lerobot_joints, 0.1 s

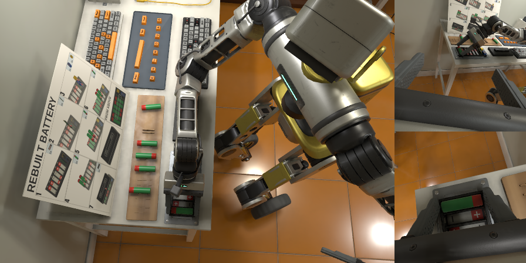R joints 40 9 -63 94 -142 64 4, 436 120 33, 29 57 -76, 89 -45 0, 71. L joints -41 31 76 117 130 -93 121, 224 407 238, 63 -72 -29, -74 -67 4, 110. Torso joints 384. Base. Camera 499 264 1059, -18 -32 -93, -92 40 4
{"right_j1.pos": 40.5, "right_j2.pos": 9.4, "right_j3.pos": -63.1, "right_j4.pos": 94.3, "right_j5.pos": -141.7, "right_j6.pos": 63.7, "right_j7.pos": 3.7, "right_grip.pos": 64, "left_j1.pos": -41.4, "left_j2.pos": 31.1, "left_j3.pos": 75.7, "left_j4.pos": 116.5, "left_j5.pos": 129.5, "left_j6.pos": -92.8, "left_j7.pos": 121.4, "left_grip.pos": 100, "t1.pos": 384.2, "forward.pos": 0.0, "left.pos": 0.0, "turn_left.pos": 0.0}

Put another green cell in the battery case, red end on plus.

{"right_j1.pos": 41.8, "right_j2.pos": 9.4, "right_j3.pos": -62.4, "right_j4.pos": 95.9, "right_j5.pos": -140.8, "right_j6.pos": 65.9, "right_j7.pos": 4.4, "right_grip.pos": 64, "left_j1.pos": -41.4, "left_j2.pos": 31.1, "left_j3.pos": 75.7, "left_j4.pos": 116.5, "left_j5.pos": 129.5, "left_j6.pos": -92.8, "left_j7.pos": 121.4, "left_grip.pos": 100, "t1.pos": 384.2, "forward.pos": -0.3, "left.pos": 0.0, "turn_left.pos": 0.0}
